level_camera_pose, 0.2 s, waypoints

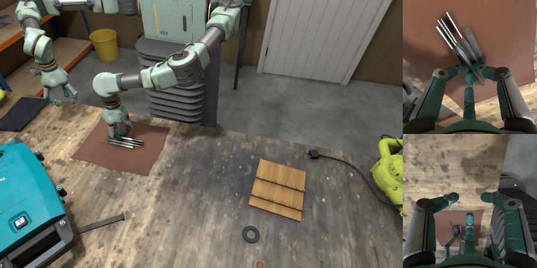R -549 675 795, 0 100 0, 71 0 71, 48, tips 0 -32 147, 28 16 146, -28 16 146. L -318 756 675, -2 100 -7, -25 -7 -97, 6, tips 0 13 146, 8 -7 145, -7 -6 145. Base. Camera 787, 1 74 67, 100 -1 0
R363669449500600500571500571048t500500500i500500500m500500500 L421689419498600493475493403006t500500500i500500500m500500500 B500500500

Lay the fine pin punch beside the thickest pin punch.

R363669449500600500571500571049t500499500 L420689419498600493475493403007t500501500i504500501m496500501
